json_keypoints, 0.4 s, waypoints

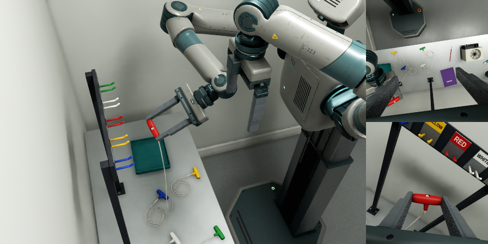R 655 40 582, 88 0 -48, 21 -90 37, 64. L 466 239 817, 0 0 -100, 0 100 0, 128. Camera 775 804 1453, -18 -65 -74, -96 28 -1
{"right": {"points": [549.6, 39.0, 639.5, 646.1, 77.5, 566.3, 663.5, 1.7, 597.4]}, "left": {"points": [466.7, 239.6, 937.2, 466.3, 313.3, 817.0, 466.7, 165.3, 817.4]}}

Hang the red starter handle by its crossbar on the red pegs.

{"right": {"points": [587.5, 39.1, 707.3, 702.1, 77.4, 673.2, 703.0, 3.6, 673.6]}, "left": {"points": [466.6, 238.9, 937.4, 466.4, 312.8, 817.3, 466.7, 164.8, 817.5]}}
